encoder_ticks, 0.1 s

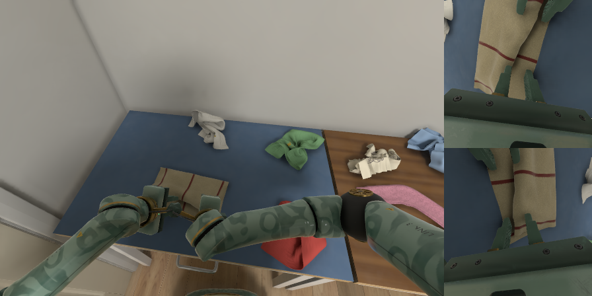R joints 50 9 -98 105 41 -106 51, 356 48 805, 54 12 -83, 84 -15 53, 27. L joints 2 33 -34 123 39 -78 -35, 375 147 804, 47 -28 -84, -84 14 -52, 25. Torso joints 354. Base. Head 0 52. Camera 135 0 1383, 62 0 -79, 0 -100 0
2616,2155,934,3244,2520,844,2626,27,2069,2426,1659,3449,2487,1156,1652,25,354,0,0,2048,2049,2639

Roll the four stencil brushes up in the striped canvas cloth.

2611,2157,941,3246,2545,856,2618,28,2074,2427,1657,3449,2522,1118,1667,26,353,0,0,2048,2049,2640
